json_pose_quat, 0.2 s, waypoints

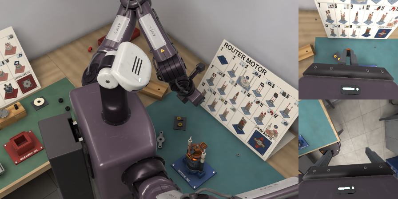R 369 -492 338, 0 0 -100, 0 -100 0, 110. L 419 156 193, 51 11 -85, 20 -98 -1, 10. Base. Camera -113 -636 1269, 25 61 -75, 92 -39 0
{"right": {"position": [0.369, -0.492, 0.338], "rotation": [0.001, -1.000, 0.000, 0.001], "gripper": 0.110}, "left": {"position": [0.419, 0.156, 0.193], "rotation": [0.030, -0.957, -0.097, -0.271], "gripper": 0.010}, "base": [0.000, 0.000, 0.000]}

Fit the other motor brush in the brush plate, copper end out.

{"right": {"position": [0.368, -0.492, 0.338]}, "left": {"position": [0.398, 0.107, 0.198], "rotation": [0.027, -0.965, -0.107, -0.238], "gripper": 0.000}}
